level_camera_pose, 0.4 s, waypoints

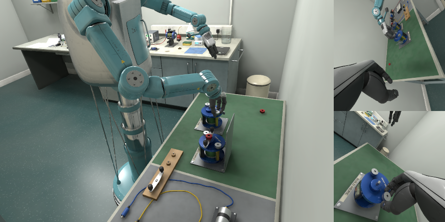R 178 558 841, 0 100 -2, 66 1 75, 23, tips 15 28 124, 24 66 125, 6 65 124. L 238 446 1274, 33 94 9, -25 0 97, 11, tips 16 -28 124, 16 -65 125, 6 -43 74. Base. Camera 656, -5 53 84, 100 9 0
R545640460500600498566501575023t500500500i500500500m500500500 L559612569533594509475500597011t500500500i500500500m500500500 B500500500

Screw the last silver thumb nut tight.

R545639461501600500521500598026t500498500i500501500m501502501 Li500501500m500500499
